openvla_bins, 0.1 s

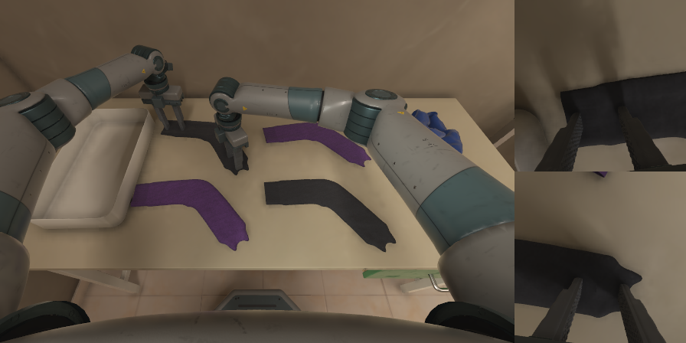R -78 -40 769, -1 57 82, 51 71 -49, 50. L -318 -175 862, 0 57 82, 100 6 -4, 50. Base. Head 0 55. Camera 1423, 0 -57 -82

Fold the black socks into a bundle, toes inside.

128 128 128 128 128 128 100 128 128 129 128 128 128 100 128 128 128 128 128
